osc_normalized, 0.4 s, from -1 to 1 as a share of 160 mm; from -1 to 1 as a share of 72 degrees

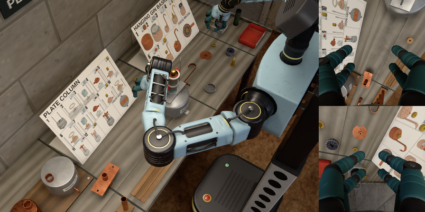R 470 -350 241, 32 -8 -94, 87 41 26, 22, tips 19 -19 131, 19 19 131, -19 19 131, -19 -19 131. L 473 194 279, 30 -3 -95, -91 -32 -28, 66, tips 19 41 131, 19 -41 131, -19 -41 131, -19 41 131. Base. Camera -19 843 1358, 32 -48 -82, -83 -56 0

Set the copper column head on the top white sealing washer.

[0.001, 0.002, 0.000, 0.000, 0.000, 0.000, 0.61, 0.000, 0.000, 0.000, 0.000, 0.000, 0.000, 0.000, 0.000, 0.000, 0.000, 0.000, 0.000, 0.013, 0.601, -0.373, 0.073, 0.012, -0.040, -0.19, 0.000, 0.000, 0.000, 0.000, 0.000, 0.000, 0.000, 0.000, 0.000, 0.000, 0.000, 0.000, 0.000, 0.000, 0.000]
